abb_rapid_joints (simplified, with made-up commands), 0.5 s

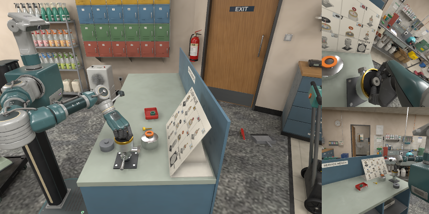R joints 93 60 -93 119 54 -93 98, 525 -241 140, 2 3 -100, 77 -64 0, 17, tips 16 24 107, 17 68 108, 6 45 64, -10 42 57, -22 41 52. Torso joints 692. Base. Camera 699 -909 648, 0 89 -46, 100 0 -1
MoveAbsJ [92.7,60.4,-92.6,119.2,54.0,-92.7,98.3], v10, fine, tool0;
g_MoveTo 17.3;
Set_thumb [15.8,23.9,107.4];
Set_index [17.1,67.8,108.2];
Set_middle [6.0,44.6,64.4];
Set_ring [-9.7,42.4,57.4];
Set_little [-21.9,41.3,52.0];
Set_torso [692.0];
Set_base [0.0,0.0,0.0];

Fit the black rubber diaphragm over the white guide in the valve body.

g_MoveTo 18.8;
Set_thumb [15.7,22.4,107.2];
Set_index [17.0,69.0,108.2];
Set_middle [6.0,44.6,64.3];
Set_ring [-9.8,41.7,57.2];
Set_little [-21.4,40.9,52.4];
Set_base [0.0,0.1,0.0];
